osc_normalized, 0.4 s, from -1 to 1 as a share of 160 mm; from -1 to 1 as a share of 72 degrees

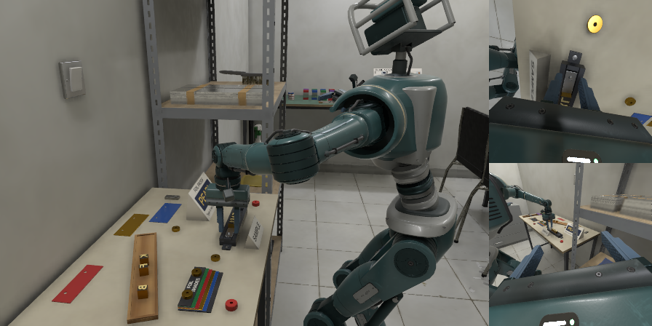R 331 -311 286, 30 95 -7, 93 -28 26, 110. L 345 392 44, 0 -1 -100, 91 41 0, 32. Base. Camera -199 1143 534, 52 -79 -31, -84 -55 -1

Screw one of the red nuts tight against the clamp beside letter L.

[0.000, 0.000, 0.000, 0.000, 0.000, 0.000, -1.00, -0.201, 0.276, 0.251, 0.001, -0.002, -0.246, 0.37, 0.000, 0.000, 0.000]
